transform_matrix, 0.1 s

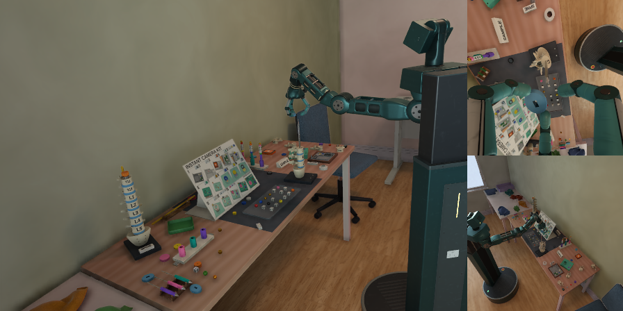R 534 421 377, -3 3 -100, -99 -16 2, 49, tips 0 -34 139, 27 16 140, -29 17 138. Base. Camera -1278 818 841, 94 -2 -33, -7 -99 -12
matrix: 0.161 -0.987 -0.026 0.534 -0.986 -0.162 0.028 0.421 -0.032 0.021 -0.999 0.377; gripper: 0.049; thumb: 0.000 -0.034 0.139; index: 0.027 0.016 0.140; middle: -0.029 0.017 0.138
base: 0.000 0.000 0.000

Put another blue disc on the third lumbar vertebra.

matrix: 0.160 -0.987 -0.025 0.534 -0.987 -0.161 0.029 0.416 -0.032 0.020 -0.999 0.376; gripper: 0.034; thumb: 0.000 -0.030 0.137; middle: -0.023 0.013 0.135
